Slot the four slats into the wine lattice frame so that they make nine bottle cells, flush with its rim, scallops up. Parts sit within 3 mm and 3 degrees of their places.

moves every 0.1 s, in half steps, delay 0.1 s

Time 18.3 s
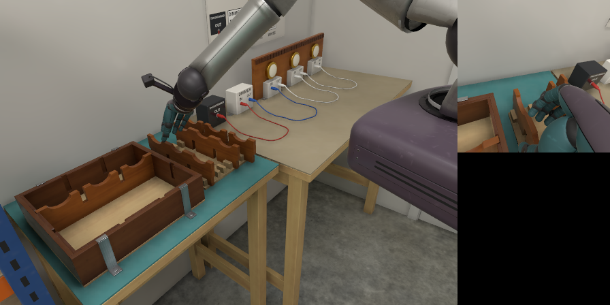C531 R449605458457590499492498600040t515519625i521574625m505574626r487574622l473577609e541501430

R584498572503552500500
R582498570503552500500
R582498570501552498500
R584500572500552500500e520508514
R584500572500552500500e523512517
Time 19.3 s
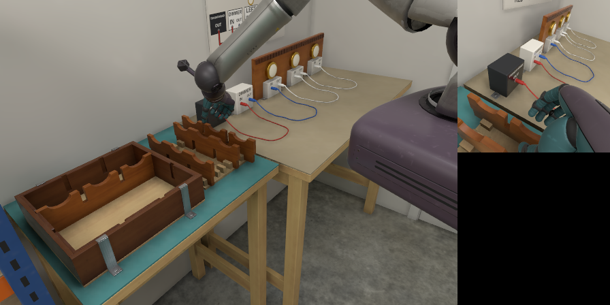C531 R479606485465590527555497583040t515519625i521574625m505574626r487574622l473577609e549503434

hold
hold
hold
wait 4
R500498500
hold
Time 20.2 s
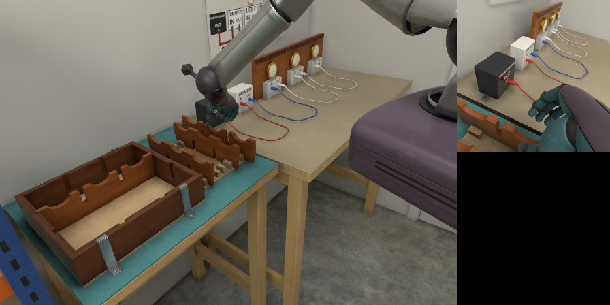C531 R482609488467590529560496580040t515519625i521574625m505574626r487574622l473577609e548506435

hold
hold
hold
R503514500t500506500i500496500m499494500r500494500l500496500
R503530500
R503544500499500502500t500506500i500496501m500494500r500494499l500496500
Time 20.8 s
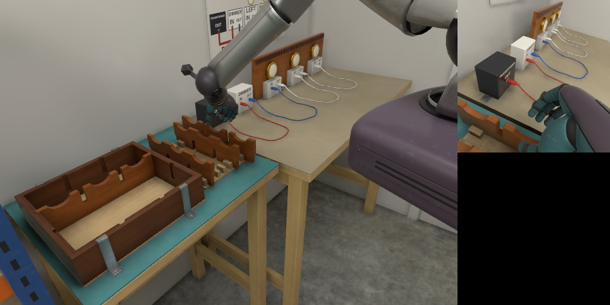C531 R481610488467590529560496580035t515522625i521572625m504571626r487572622l473575609e548506435

R503546500t500505499i500496500m500494499r500494499l500495500
R503546500t500505500i500495500m500494500r500494500
R504546498t500505500i500493500m500495500l500495500
R503546497m500495500r500495500l500495500
R503542497t500504500i500494500m500494500r500494500l500495500
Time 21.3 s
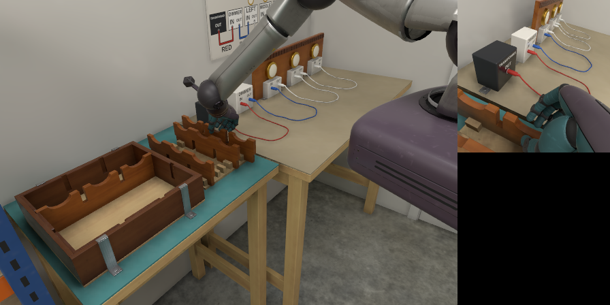C531 R481619488467590528560497580019t515530625i521564626m504563626r487563622l472568609e546513435

R501530498t500505500i500493500l500494500
R503516500502500501500t500505500i500493500m500495500r500495500l500494500
Rt500505500i500494500m500494500r500494500l500494500
Rt500502499i500497499m500499499r500494500l500491500
Rt500507498i500496498m500499499
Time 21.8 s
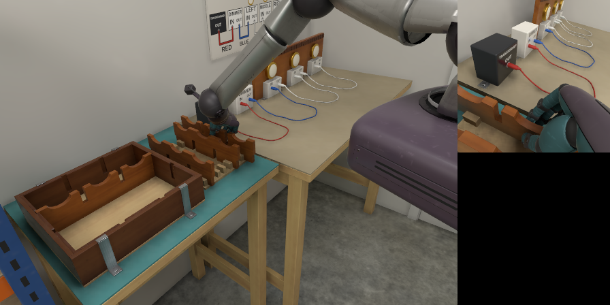C531 R481624488467590529560496580009t515533625i521557626m504556626r487555622l472558610e544517435

Rt501512496i499495497m500499498r501498499
Rr501497499
Ri499494498m500498499
Rr500497499l500498499
Rt500510497
R501494498r500496498
R501478498500500500500
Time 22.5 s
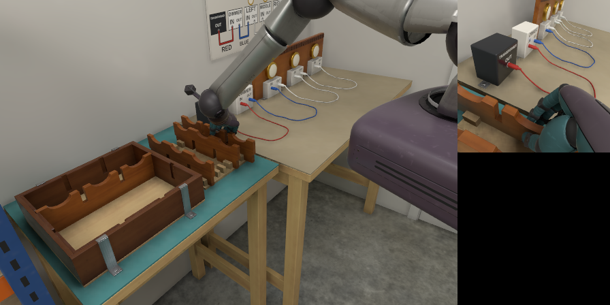C531 R481624488467590529559496580008t516534624i521557626m504557625r487555623l472553609e544517435

R501456498
R503424500
R503400500
R498378493500496500500
R492370482500490500500
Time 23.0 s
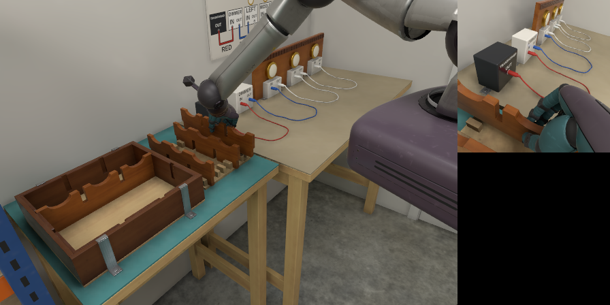C531 R481616488467590529559496580008t515534625i521557626m504556625r487553622l472552609e546510435

R475392455500478500500
R460424429500466500500
R448458410500456500500e505458485
R440480401500450500500
R438490400500448500500
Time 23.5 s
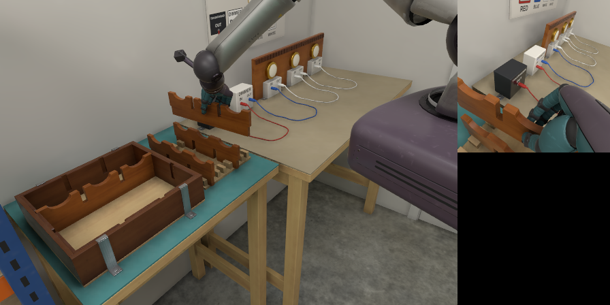C531 R476597479463590523546496588008t516534625i521557626m504556625r487553622l472552609e550495432

R437496399500448500500
R437496399500448500500
R437496396500448500500
R438498397500448500500
R438496397500448500500e482500490
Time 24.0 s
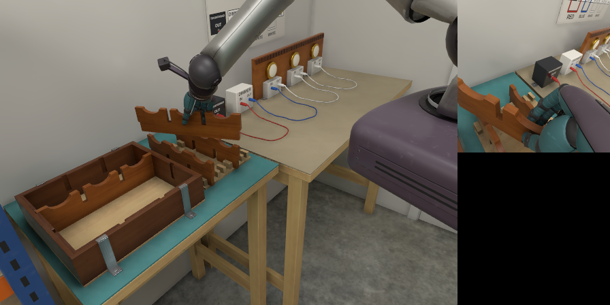C531 R462596459458590510513496599008t516534625i521557626m504556625r487553622l472552609e547492429

R437496399500448500500
R437496399500448500500
R437498399500448500500t499511497m500499500r501498499
R435498397500448500500
R437496399499448502500
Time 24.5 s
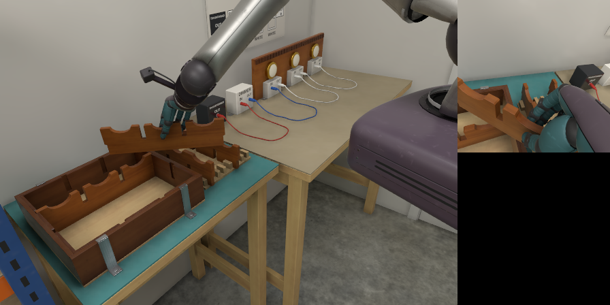C531 R449596439457590495479496598008t515534625i521557626m504556625r487553622l472552609e543492427

R435496397499448502500e472512484
R437496399500448500500e469514481
R435496397500448500500
R437498401500450500500
R442502405500452500500
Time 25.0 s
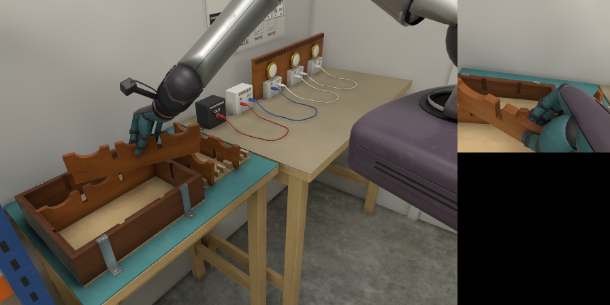C531 R436596419462590480446496584008t515534625i521557626m504556625r488553622l472552609e537493423

R455516427500464500500
R469530450499474502500
R487530475
R496518489
hold
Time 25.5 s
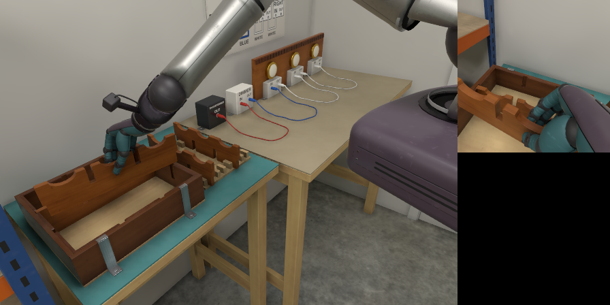C531 R427600405468590471428496569008t515534625i521557626m504556625r488553622l472552609e530498419

hold
hold
R503504500498498499500
R502510501
R502520501498496499500
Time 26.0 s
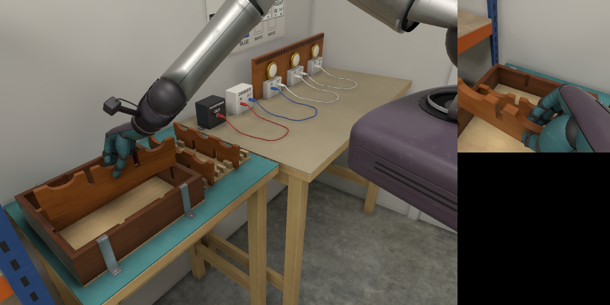C531 R427602405468590470427497568008t515534625i521557626m504556625r488553622l472552609e530499419

R503528500498496499500
R503532500498490499500
R503532500500484500500
R503526500500478500500
R503522500499476502500
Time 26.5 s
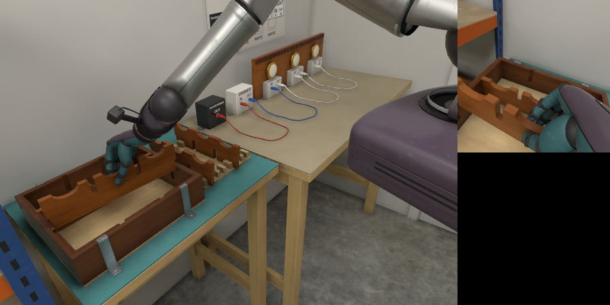C531 R426607405471590468423498564008t515534625i521557626m504556625r488553622l472552609e529503420

R503514500499482502500
R503508500500488500500
R503504500
hold
hold
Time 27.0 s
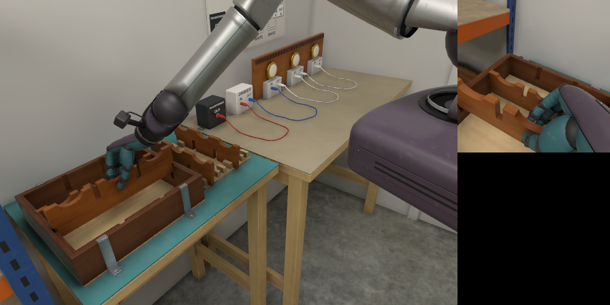C531 R426610405474590465417498556008t515534625i521557626m504556625r488553622l472552609e528505420

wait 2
R503500500
R503502500
R503506500
R503508500
R503510500500500503500
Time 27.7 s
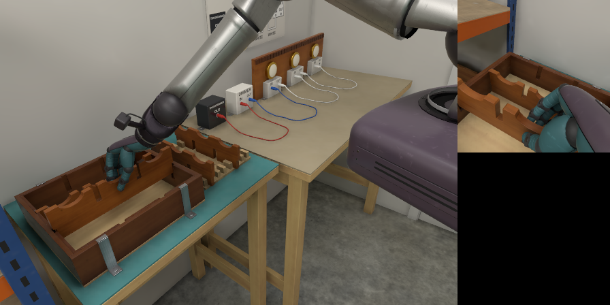C531 R426612405475590465417498556008t515534625i521557626m504556625r488553622l472552609e528506420

R503512500
R503512500
R503510500
R503506500
hold
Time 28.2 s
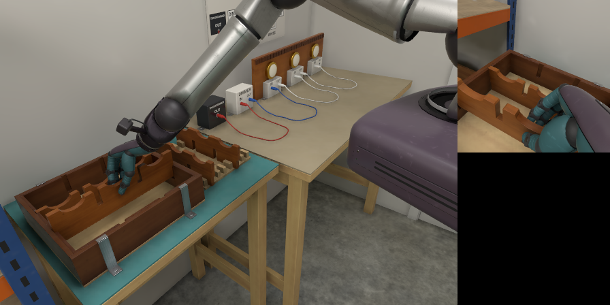C531 R426614405474590465417497556008t515534625i521557626m504556625r488553622l472552609e529510422

hold
hold
R504498498t498511497i500495499r500498499
R504500498
R504504498
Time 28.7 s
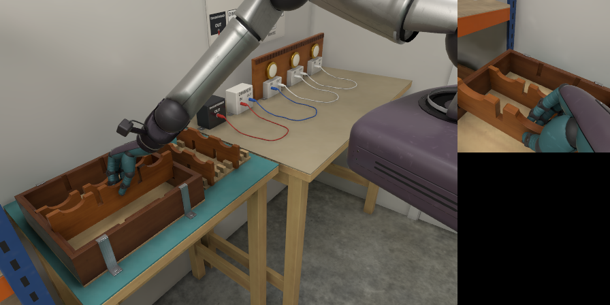C531 R426615405474590465417497556008t515534625i521558626m504556625r487554622l472552609e529511422

R504508498
R503512500i500493498
R503514500
R503516500
R503514500
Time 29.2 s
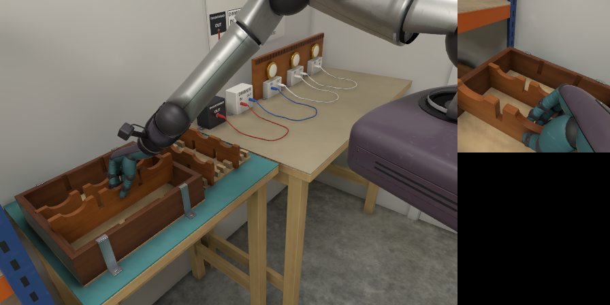C531 R426617405474590465417497556008t515534625i521557626m503556625r487554622l472552609e529513423

R504510498
hold
hold
hold
hold
hold
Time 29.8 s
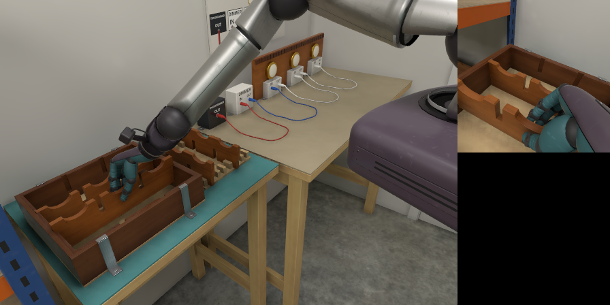C531 R426619405474590465417497556008t515534625i521557626m503556625r487554622l472552609e529515423

R503502500
R503506500499500502500
R503516500
R504524501
R504528501
R503526500e505536507
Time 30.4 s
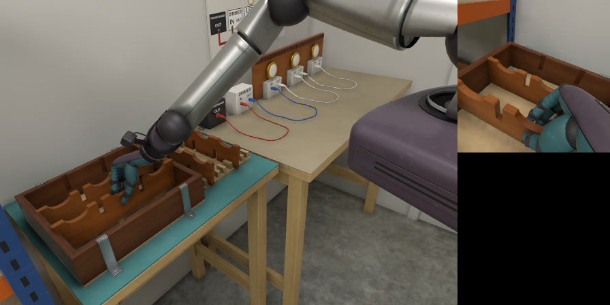C531 R426622405473590465417497556008t515534625i521557626m503556625r487554622l472552609e529518424

R503518500e503530505
R503508500e505516504
Re500506500
hold
hold
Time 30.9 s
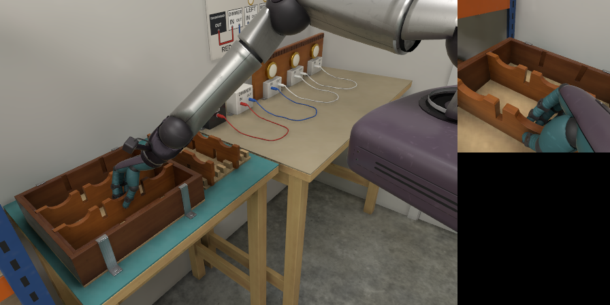C531 R426625405473590465417497556008t515534625i521557626m504556625r487554622l472552609e530523425

hold
Rt499508497i500495498m501500500r500499500
R504498498t500503499i500498499m501500500
R504496498t500499500i500501500m500501500r500501500l500501500
R504488498t500497500i500503500m499503500r500503500l500504500
R501460498t499495500i500505500m499505500r500505500l499506500
R503428500t500485499i500517499m500515500r500520500l499518501
R506398508504492501500t500488500m500515500r500518500l499517501
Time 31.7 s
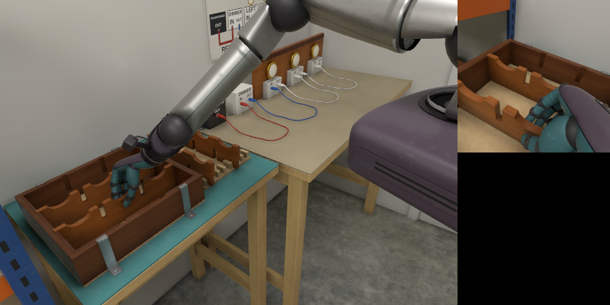C531 R427622405473590465417497556016t515530625i521561626m503560625r487558622l472556609e530521425

R513386516509484502500i500511499r500513499l500516500
R521406531517474502500t500498500i500503500r500505499l501509499
R526436541524466502500i500499500
R529468549527460502500
R531486553529458503500
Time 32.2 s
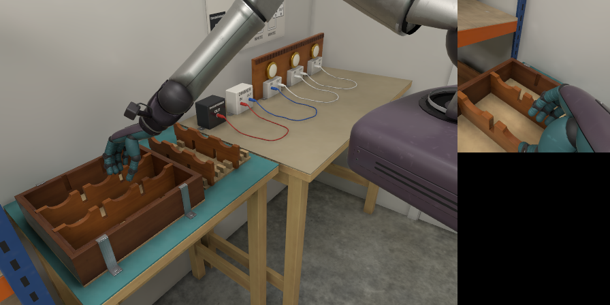C531 R429605410477592470410491543040t515519624i521574626m503574625r487575621l472576609e532502423

R533494554530456505500
R533498554530456505500m501500500
R532498551530456505500
R532500551531456503500
R532500551531456503500
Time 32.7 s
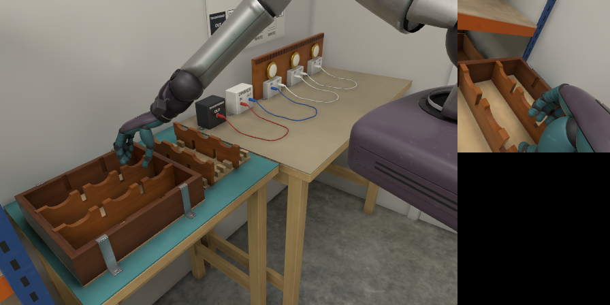C531 R435605420481597483402484513040t515520624i521574625m504574626r487575621l472576609e538501427

R532500551531456503500
R534500553530456505500
R534500553529456503500
R534500553529456503500
R534500553530456502500e521508515
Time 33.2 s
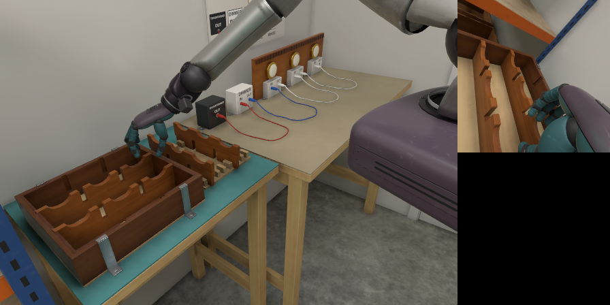C531 R441605431482598498404482480040t515520624i521574625m504574626r487575621l472576609e544503432

R534500553531456503500e520508514
R534500553530456505500
R535500551530456505500
R535500551529456503500
R537500552530456502500
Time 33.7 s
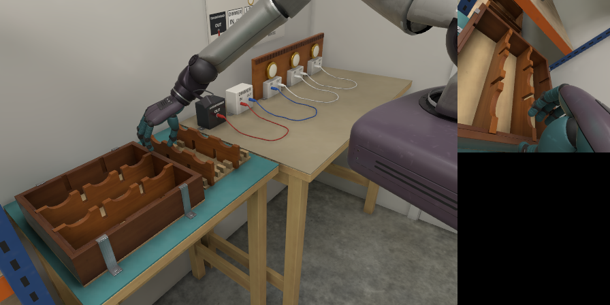C531 R447605442479597512415487449040t515520624i521574625m504574626r487575621l472576609e549505435

R535502554531456503500
R535502554531456503500
R534506553529458503500
R529516543524464502500
R522528532519474503500
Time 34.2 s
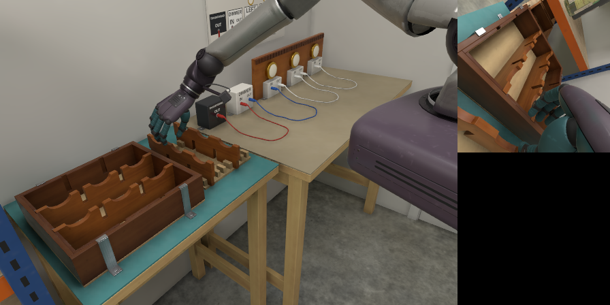C531 R453606453471593524433499425040t515520624i521574625m504574626r487575621l472576609e553508438

R514526520511484502500
hold
hold
hold
hold
R504514498t500505500i500495500m500495500r500495500l500494500
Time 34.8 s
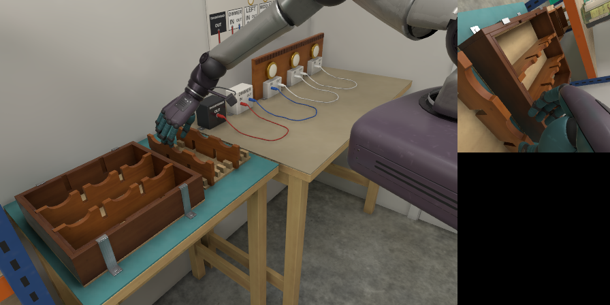C531 R455610456468591527441503420040t515520624i521574625m504574626r487575621l472576609e554512439

R504530498
R504542498t500505500i500495500m500495500l500494500
R503546497t500504500i500495500m500494500r500496500l500494500
R503546500t500504500i500495500m500495500r500496500
R503546497t500504500i500495500m500494500r500496500l500495500
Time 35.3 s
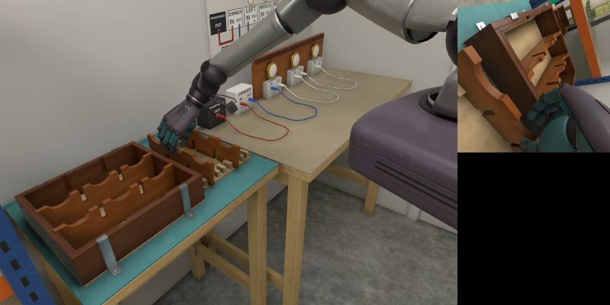C531 R455616456468591527441503420027t515525624i521567626m504567626r487569621l472568609e553516439

R503544500t500504500i500494500m500494500r500496500l500495500
R503540500t500505500i500494500m500494500r500496500
R503528500i500494500m500494500r500496500l500496500
Rt500505500i500494500m500494500r500496500l500496500
Rt499505500i500494500m500494500r500496500l500496500
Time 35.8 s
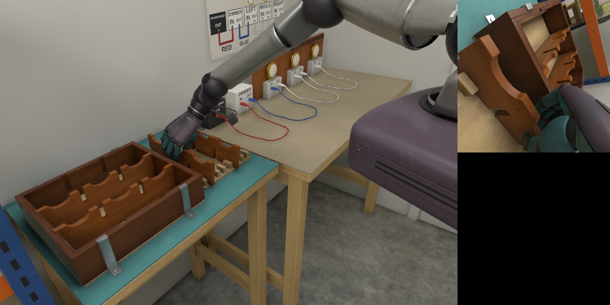C531 R455624456468591527441503420012t516532624i521559626m504558626r487562621l472561609e552523439

Rt499500500i500499500m500494500r500496500l500496500
Rt500504499i499497499m500499499r500490500l500493500
Rt501509497i499495498m500499498
Rt501512496i499493497
R503500500m500497498r501498500
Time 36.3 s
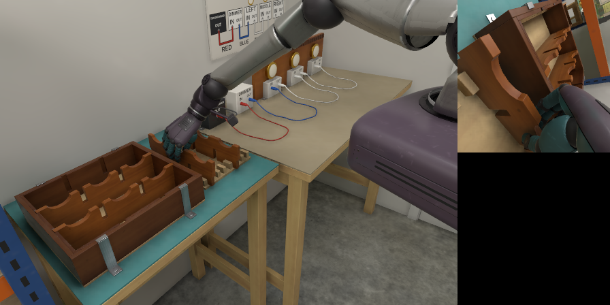C531 R455625456468591527441503420009t515533624i521557626m504556626r487553622l472553609e552524439

Rt501511497i500493498m500496499r501498499l500499500
Rr501497499
R503496500
R503478500
R503456500
R503426500502500501500
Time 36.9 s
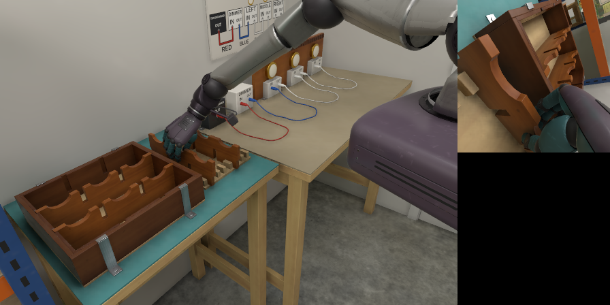C531 R455624456468591527441504420008t516533625i521556626m504555626r487553622l472552609e552523439

R501402498
R499382492
R490372481
R467390453501500498500
R443422425501498498500
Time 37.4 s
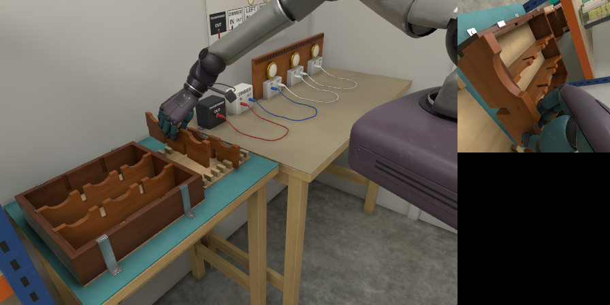C531 R454602454468590528441504420008t516533625i521557626m504555626r487552622l472552609e554506438

R421456401
R412480391501496498500
R409490385503496500500
R409496382503496500500e410494436
R409496382503496500500
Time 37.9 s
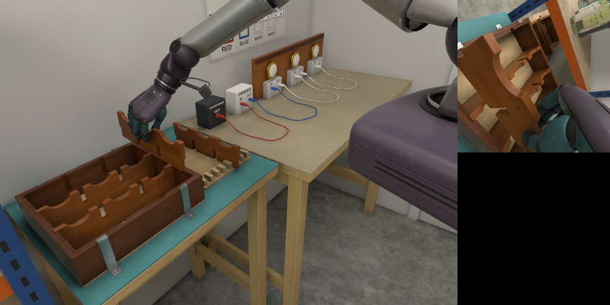C531 R438597436469591528442506418008t516533625i521557626m504555626r487552622l472552609e543501431

R409496382
R407496384503498500500
R410498384503498500500
R413500386503496500500
R418504393503496500500
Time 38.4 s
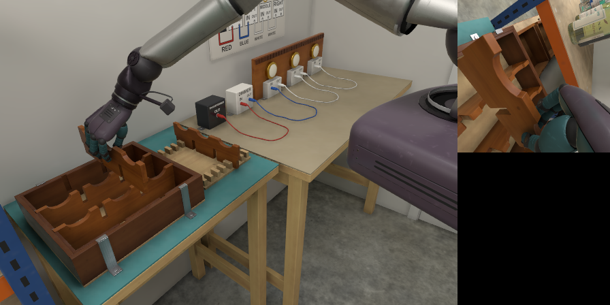C531 R420597414469590529444507418008t516533625i521557626m504555626r487552622l472552609e526502417

R438518418
R460530445
R484530473
hold
hold
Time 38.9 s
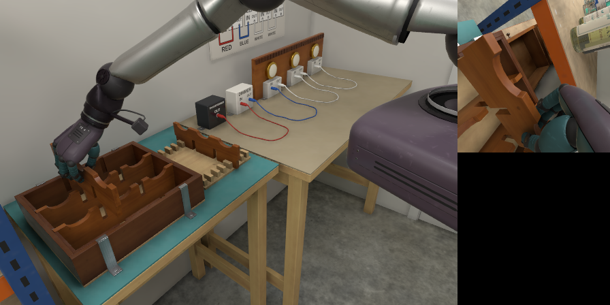C531 R409602401469590530445508417008t516533625i521557626m504555626r487552622l472552609e516508406

Rt499511497m500498499
hold
hold
R501498498500500497500
R501502498497500495500
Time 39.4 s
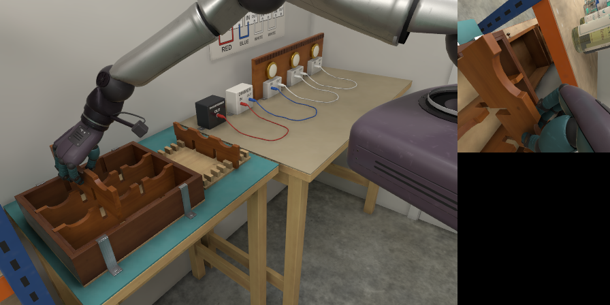C531 R409602401469590530445508417008t516533625i521557626m504555626r487552622l472552609e515509406

R501506498
R501510498
R503516500498500499500
R504520498
R504528498
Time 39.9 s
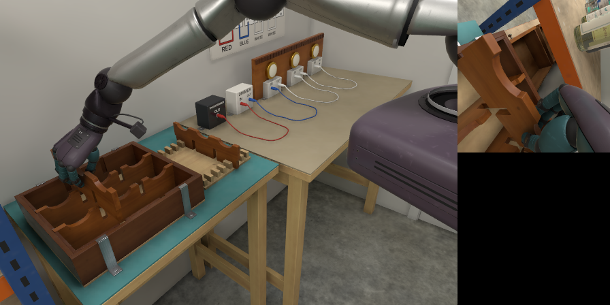C531 R409605401471591528445508417008t516533625i521557626m504555626r487552622l472552609e514511405

R503530500
R503530500
R503522500
hold
R504504498
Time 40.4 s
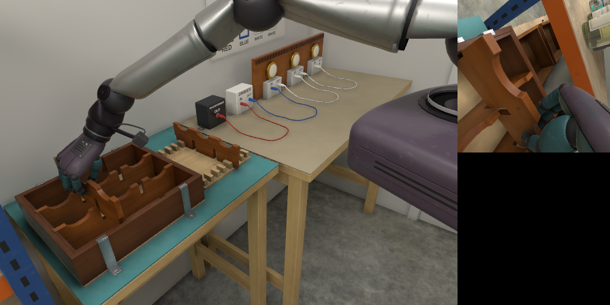C531 R409610401471592528445508417008t516533625i521557626m504555626r487552622l472552609e513516405

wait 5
R504496498
hold
hold
hold
R503498500
R503500500
R503504500
R504508498
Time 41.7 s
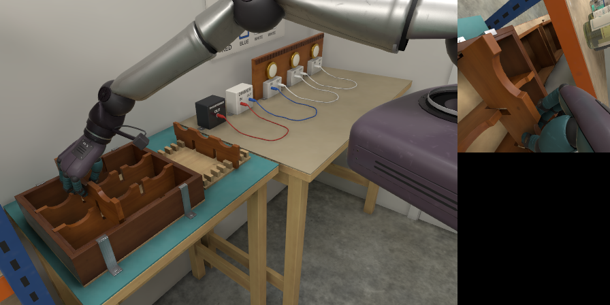C531 R409611401471592528445508417008t516533625i521557626m504555626r487552622l472552609e513517405

R504510498
R504512498
R504512498
R504512498
hold
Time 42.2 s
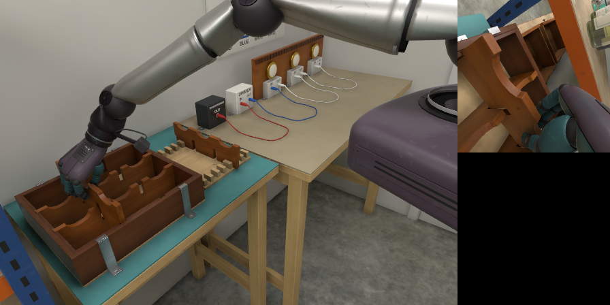C531 R409613401471592528445508417008t516533625i521557626m504555626r487552622l472552609e513519404

Rt498511497
hold
hold
R503498500
R503500500
R503504500
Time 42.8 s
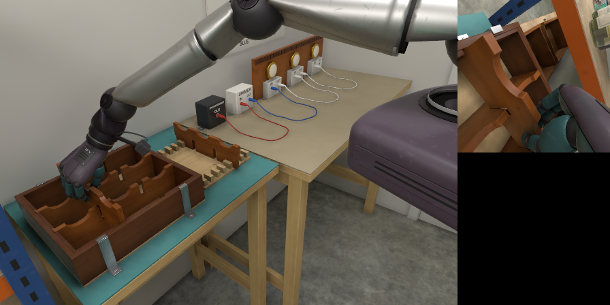C531 R409615401471592528445508417008t515533625i521557626m504555626r487552622l472552609e513520404

R503508500
R503512500
R503514500
R504516498
R504514498
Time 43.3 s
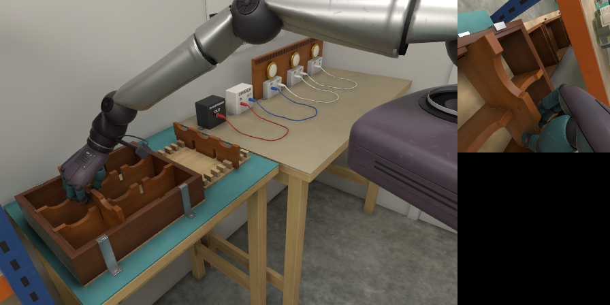C531 R409617401471592528445508417008t515533625i521557626m504555626r487552622l472552609e513522404

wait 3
R503498500
hold
hold
R504500498
R504506498502500501500
